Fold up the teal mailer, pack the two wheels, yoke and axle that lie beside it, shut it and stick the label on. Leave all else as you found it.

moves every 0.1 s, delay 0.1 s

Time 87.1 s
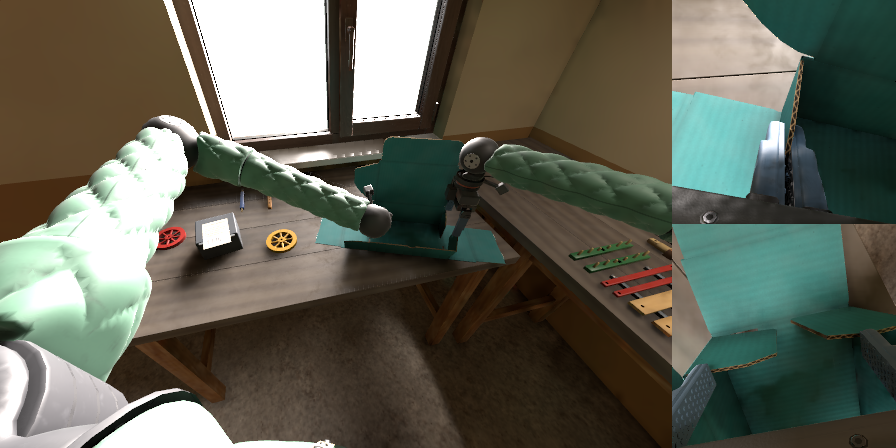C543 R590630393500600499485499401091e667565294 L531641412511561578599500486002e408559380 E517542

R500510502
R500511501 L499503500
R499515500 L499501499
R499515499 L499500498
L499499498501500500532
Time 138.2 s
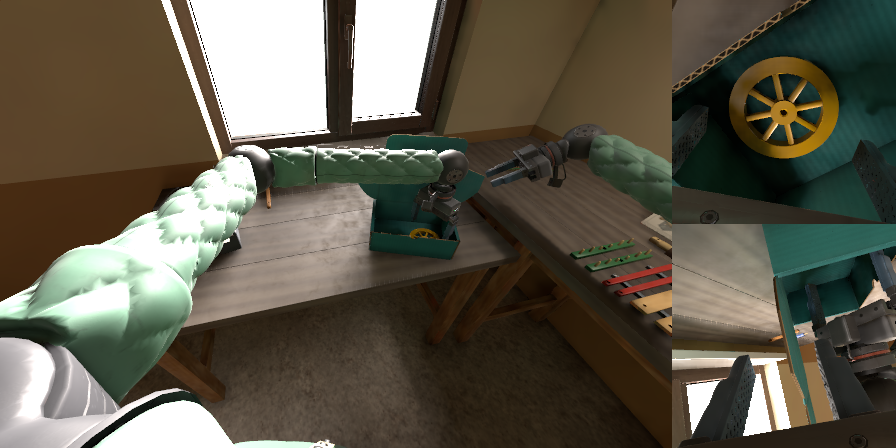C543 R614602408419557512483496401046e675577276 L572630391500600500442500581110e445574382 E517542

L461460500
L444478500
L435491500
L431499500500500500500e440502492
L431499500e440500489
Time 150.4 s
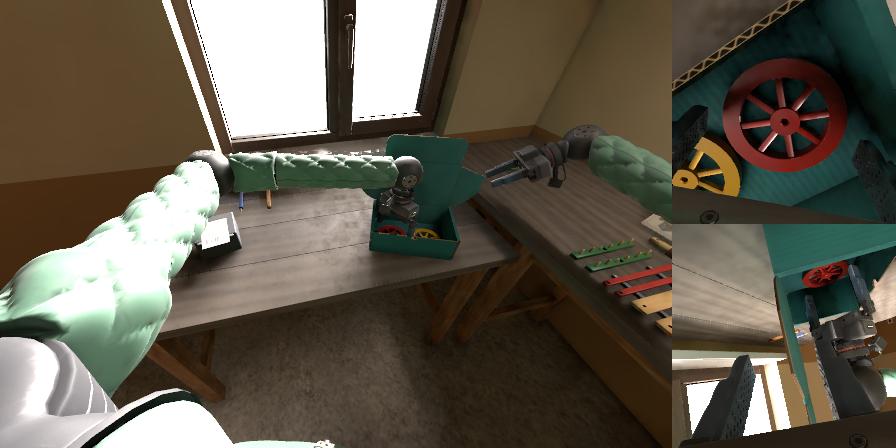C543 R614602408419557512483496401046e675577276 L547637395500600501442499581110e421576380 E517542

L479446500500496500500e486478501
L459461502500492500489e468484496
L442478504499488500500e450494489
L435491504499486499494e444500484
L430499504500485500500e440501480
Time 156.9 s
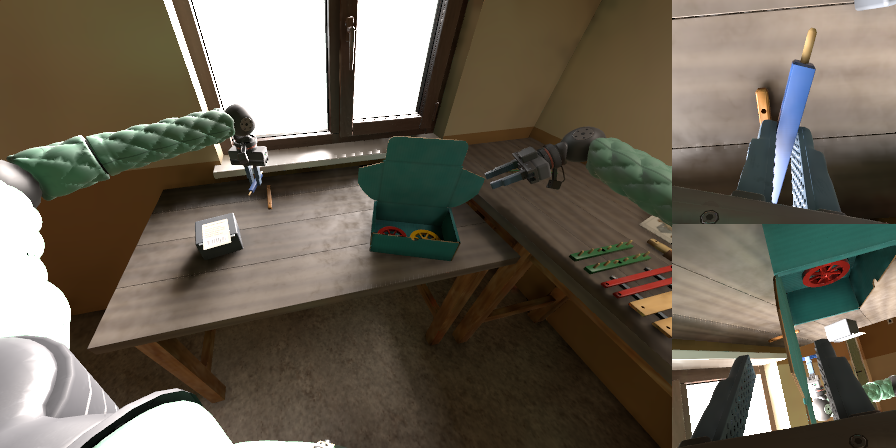C543 R615603409419558511483496401046e676578276 L437621430500600501401499516013e346563342 E517542

L556498466500522500500
L556499466500522500500
L557499466500522500500e527505524
L556498466500522500500e530505525
L556498467500522500500e532504526
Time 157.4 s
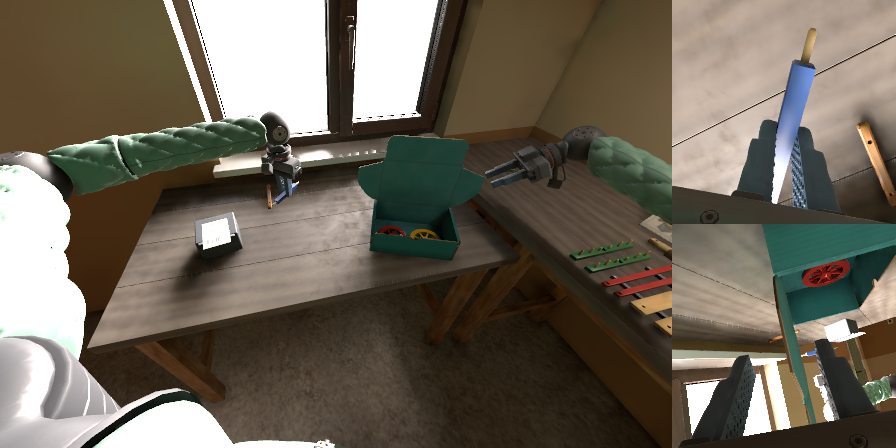C543 R615603409419557511483496401046e676578276 L465622413500600501415499553013e356565351 E517542

L558499468499522500500e537508528
L558499472499522500500e543507530
L560498476500522499500e546505530
L562498479500522499500
L562498483500522500500
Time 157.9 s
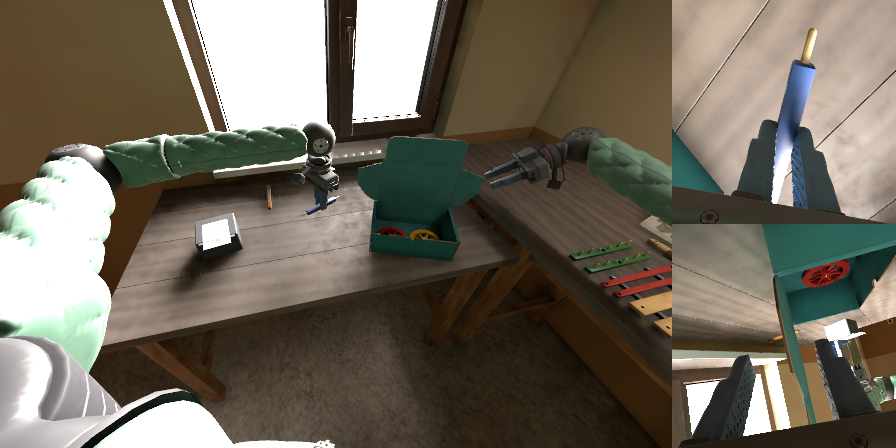C543 R615603409419557511483496401046e676578276 L495622399500600500442500582013e376567365 E517542

L562499486500522500500
L563499487500522499500e561504526
L563498488500522499500
L562498488501521500500
L560498488501521500500
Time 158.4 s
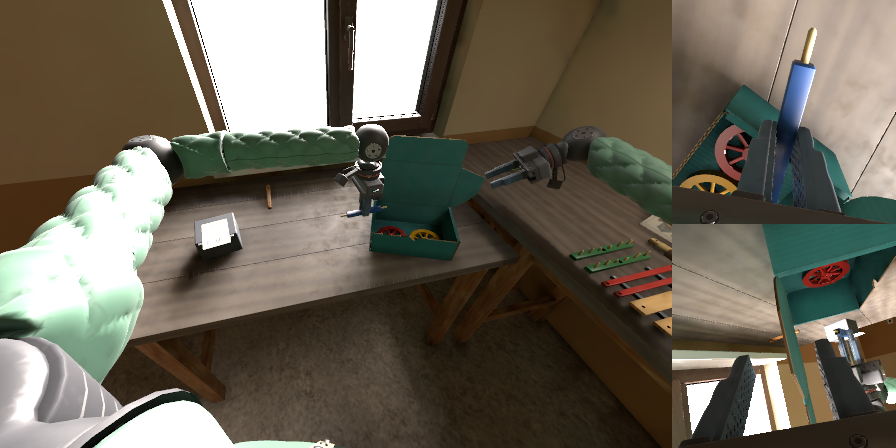C543 R615603408419557511483496401046e676578276 L528621392500600500478500598013e406569378 E517542

L557498489500520499500e559501513
L551498490500518499500
L545500490500516499500
L534509492500512499500
L520516496501507499500
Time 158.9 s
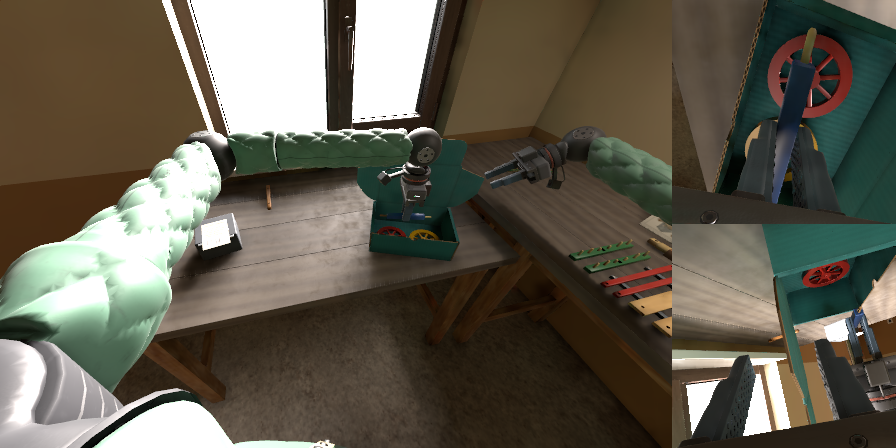C543 R614603408419557512483496401046e675578276 L555622387500600500511500599013e430570382 E517542

L509512498501504500500
L502504499
L499499499500500500500
hold
L499498499
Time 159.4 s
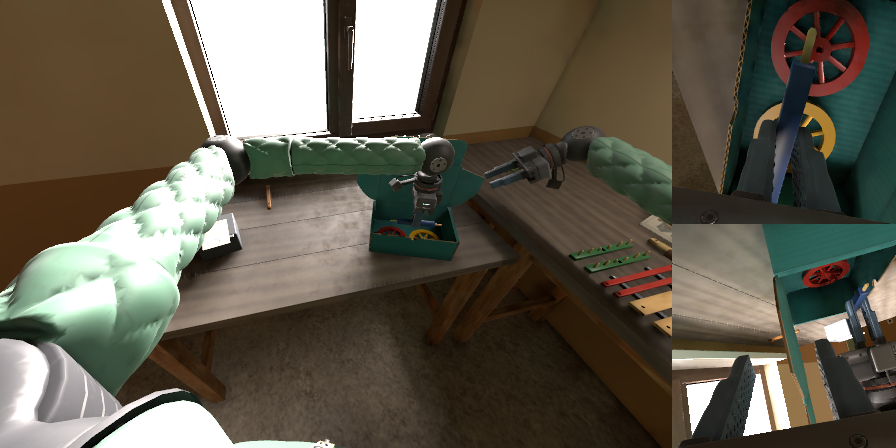C543 R614603408419557512483496401046e675578276 L559627387500600500516500599013e432571382 E517542

hold
L498498499
L496499499
hold
hold
hold
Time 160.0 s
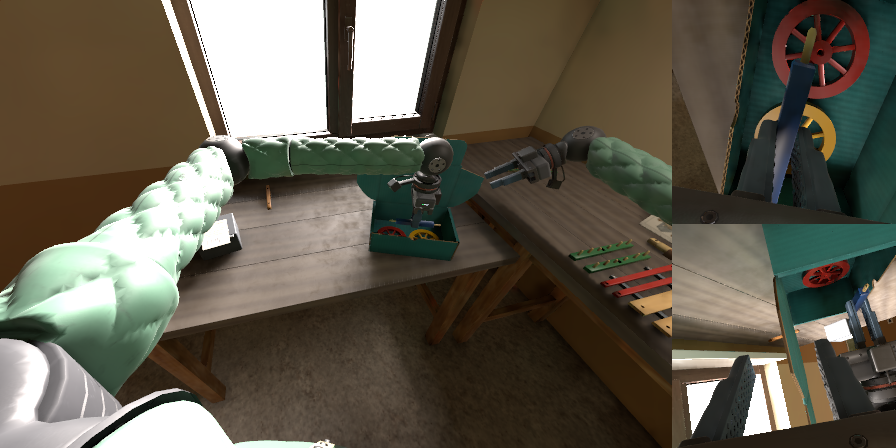C543 R614603408419557512483496401046e675578276 L558627386500600500516500599013e432571382 E517542

L499511500
L499525500
L499532499
L500530499e506516498
L499526499
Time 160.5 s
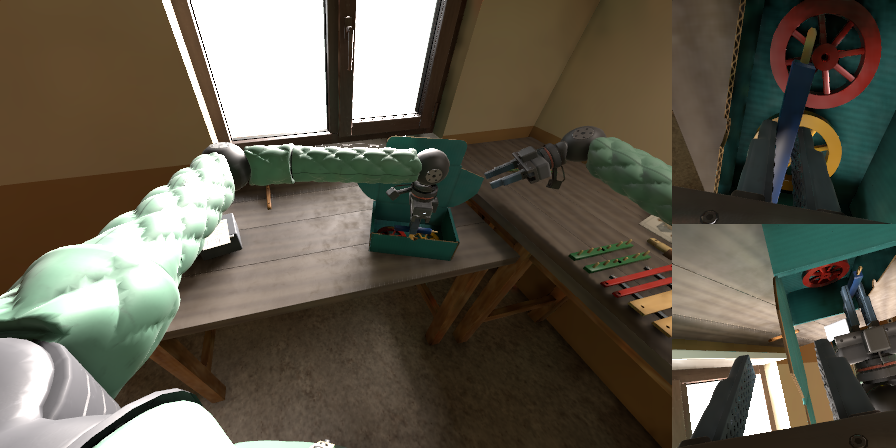C543 R614603408419557512483496401046e675578276 L559637387500600500516500599013e432577381 E517542

L499523499
L499517500
L499513500500500500517
L499507499
L499502499
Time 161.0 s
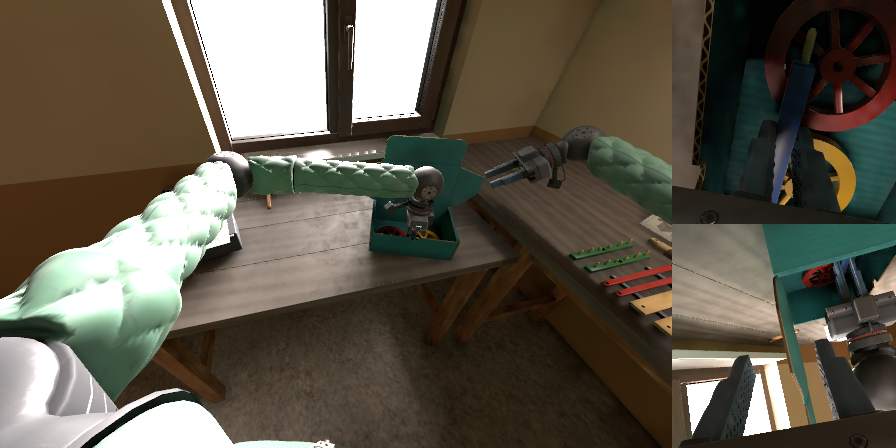C543 R614603408419557512483496401046e675578276 L559647387500600500516500599018e433581380 E517542

hold
hold
hold
L499481499
L499463499
L498447500e502477504
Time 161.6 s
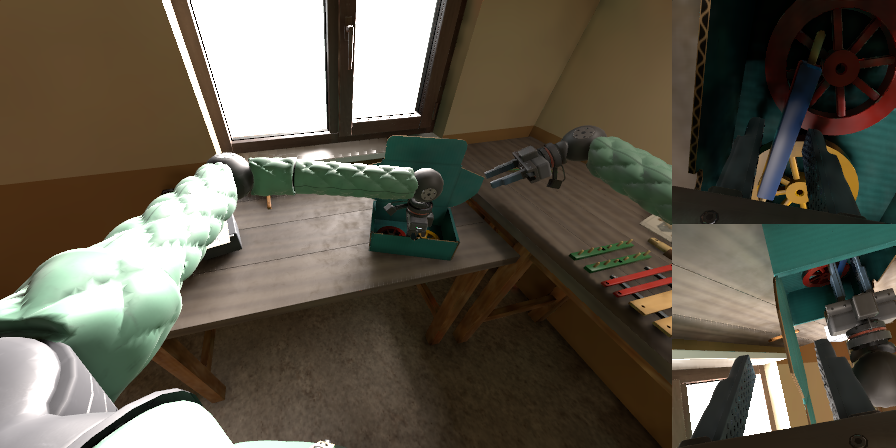C543 R614603408419557511483496401046e675578276 L559643386500600500516500599030e432578381 E517542

L494442501500499500500e499473504
L476452503500492500500e481480501
L457468507500484500500e462490497
L440484511499478500500e449496493
L436493511499476500500e445500489
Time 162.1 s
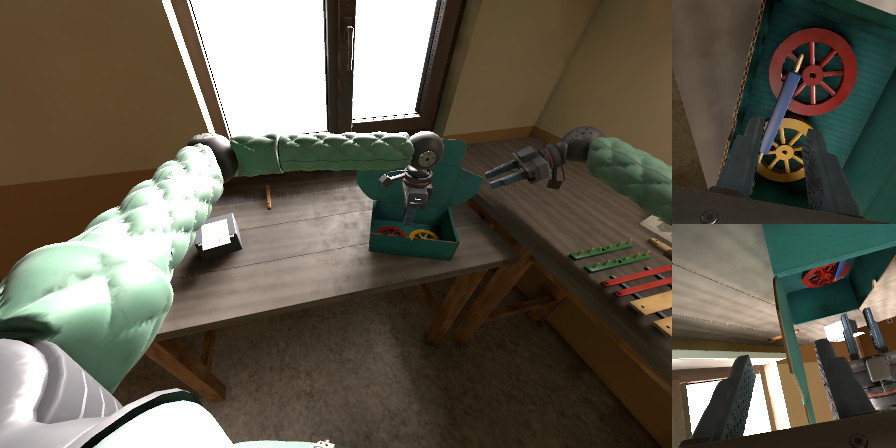C543 R614603408419557512483496401046e675578276 L546621389500600501501499600030e416569380 E517542

L435499511500476500500e445502486
L434500511500475500500
L434500511500475500500
L435498511500476500504
L435499513500476500500e448497476
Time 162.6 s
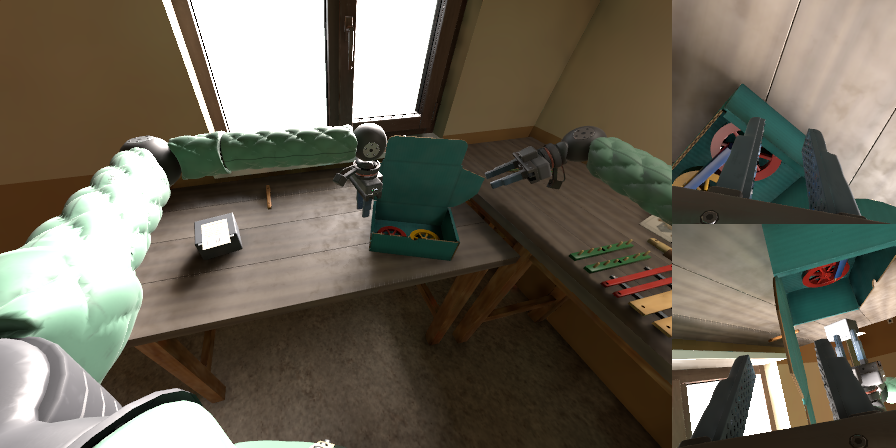C543 R615603408419557512483496401046e676578276 L514621395501600500458500591030e386569370 E517542

L436499515500476500500
L439498521500475501500
L440499527499474501506
L446499534500476500500
L447499540500475500497e479497485
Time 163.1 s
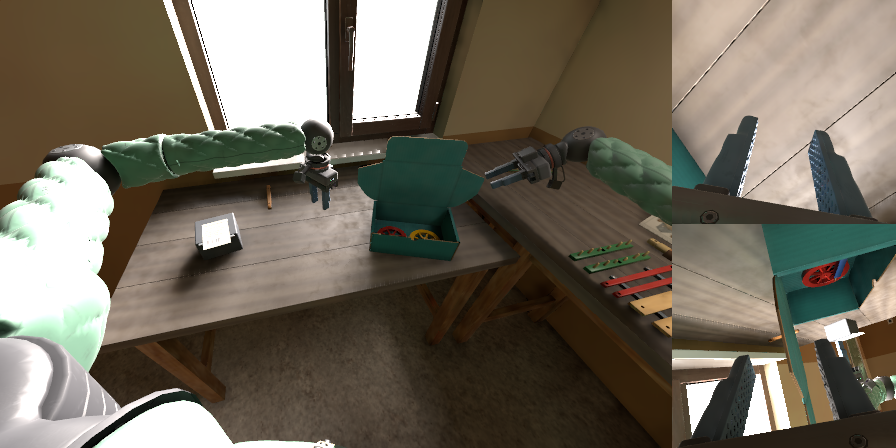C543 R615603409419557512483496401046e676578276 L482621406500600500423500564040e363567357 E517542

L450499542500475500500e485496489
L451498543500476500500
L453498543501477500503
L452499544501476501500
L454503541500476501500
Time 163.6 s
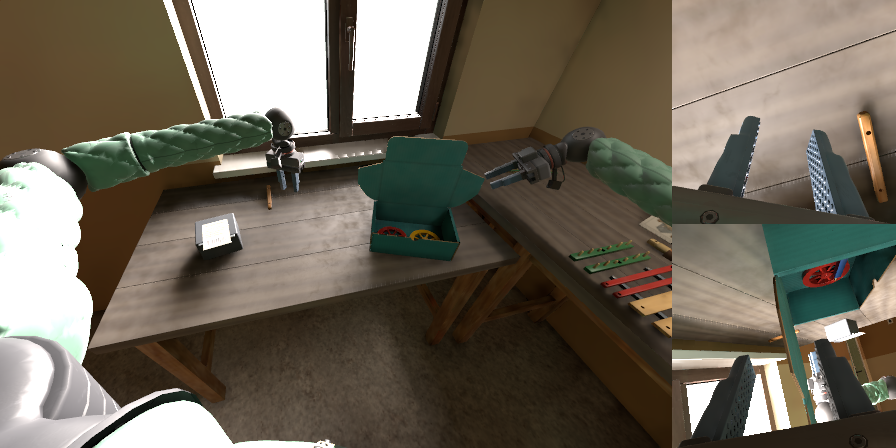C543 R615603409419557512483496401046e676578276 L457621429501600500403501525037e355566351 E517542

L457507538500477500500e502501502
L464512533501479500500
L469516529501481501500
L476518522501484501500
L481519517501487500500
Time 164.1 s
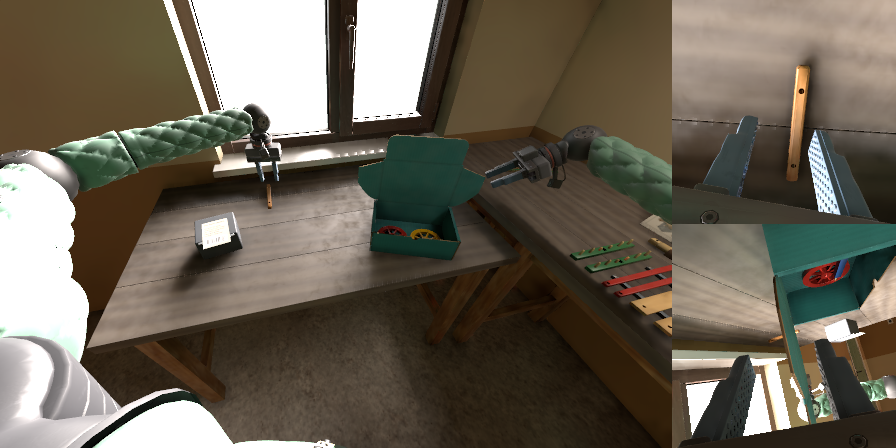C543 R615602409419557512483496401046e676578276 L437627447500600500401500487040e355566350 E517542

L489512509501493500500
hold
hold
L501497499500500500500
hold
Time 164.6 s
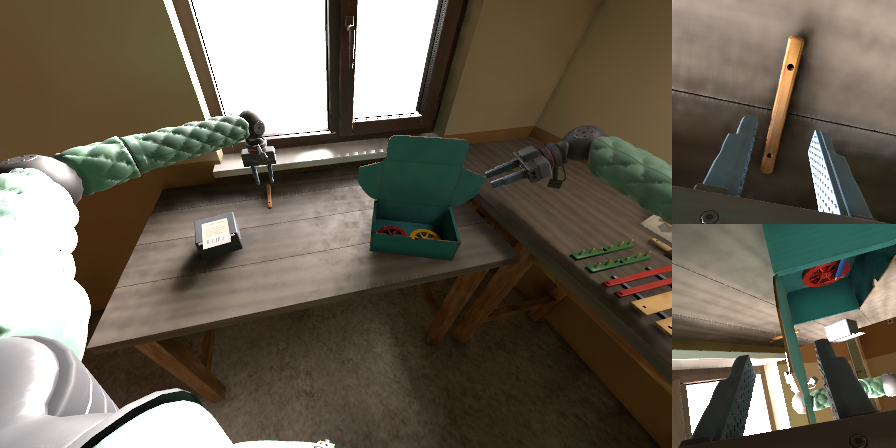C543 R615602408419557512483496401046e676578276 L433631450500600501402500478040e355568350 E517542

hold
hold
hold
L502498498
L503498498
hold
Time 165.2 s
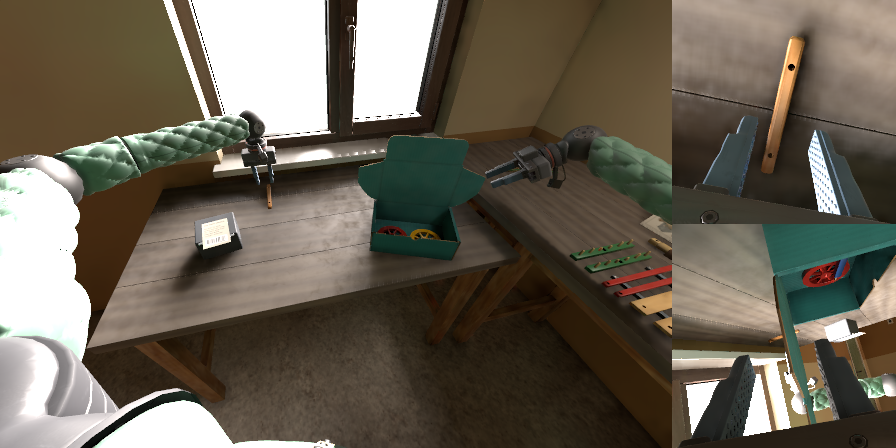C543 R615603409419557511483496401046e676578276 L433631450500600500402500478040e355568350 E517542

hold
hold
L499514504
L498530508500499500500
L498538508e516514511
L498534506
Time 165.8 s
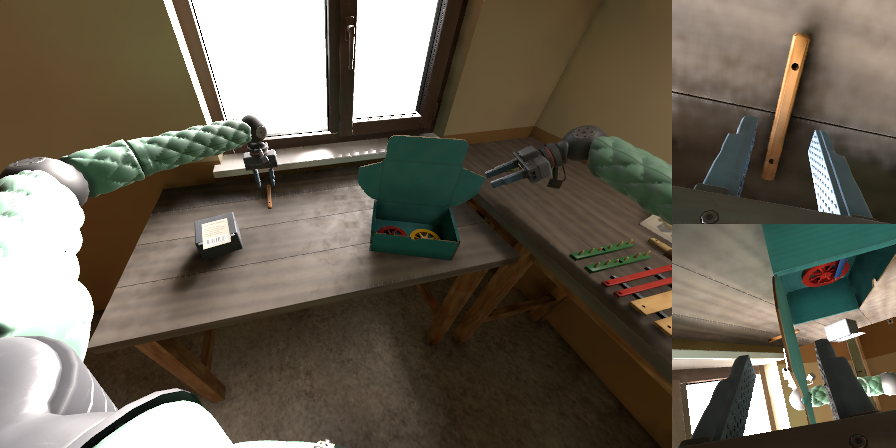C543 R615603409419557512483496401046e676578276 L433640453500600500403500477040e357571352 E517542

L499526502
L500521499
L500510499
hold
hold
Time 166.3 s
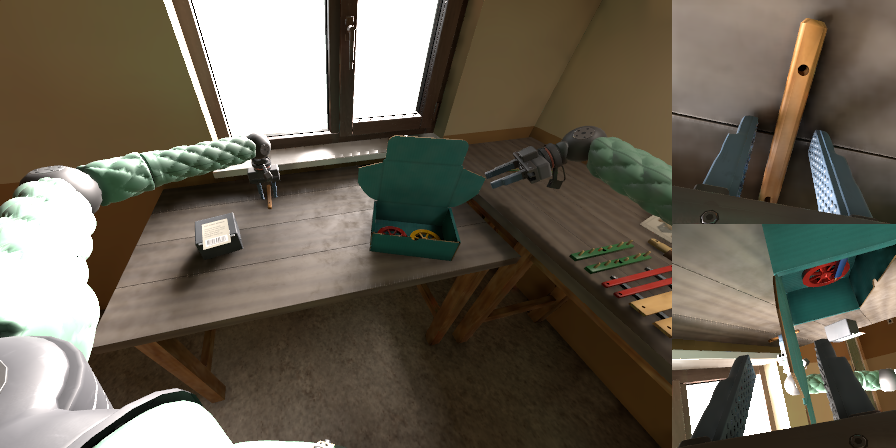C543 R615603408419558512483496401046e676578276 L432652454500600500403500477040e359575352 E517542

L501497499500500500467
hold
hold
hold
L500498499
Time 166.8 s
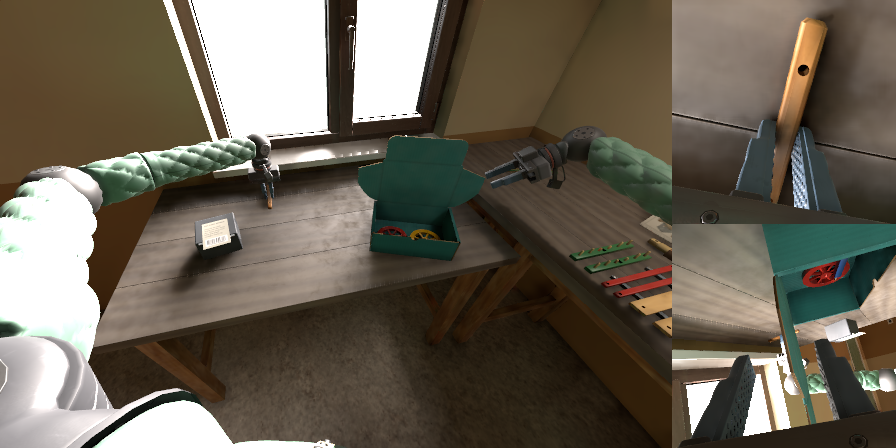C543 R615603408419557511483496401046e676578276 L433651454500600500403500477014e359575352 E517542

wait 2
L500481499
L500463499
L501446499
L503442497e504482506
L509444491500504500500
